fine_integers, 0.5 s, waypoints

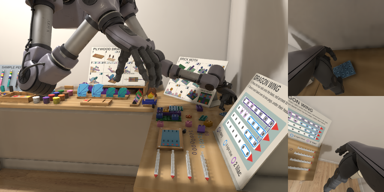R 451 -330 308, 0 0 -100, 100 0 0, 96, tips 15 -12 123, 26 105 124, 5 106 125, -16 106 122, -40 102 103. L 564 416 36, -1 -1 -100, -44 -90 1, 35, tips 15 -12 113, 24 -81 114, 5 -44 74, -11 -40 66, -27 -37 60. Base. Camera 752 -841 414, -47 85 -25, 88 48 -1
45058,-33013,30753,22177,22195,29,9600,1501,-1208,12305,2592,10547,12442,500,10636,12531,-1610,10622,12173,-3973,10204,10317,56437,41638,3608,30483,-7083,-169,3548,1525,-1182,11287,2389,-8089,11447,500,-4372,7413,-1127,-3977,6639,-2701,-3750,5985,0,0,0

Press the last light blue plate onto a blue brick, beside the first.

45055,-33017,30753,22176,22195,27,9600,1499,-1201,12307,2591,10539,12445,500,10631,12533,-1610,10615,12175,-3972,10200,10320,56671,41551,244,30616,-7114,51,3603,1520,-1142,11277,2378,-8134,11418,500,-4382,7454,-1129,-3989,6676,-2701,-3740,6010,21,7,-3
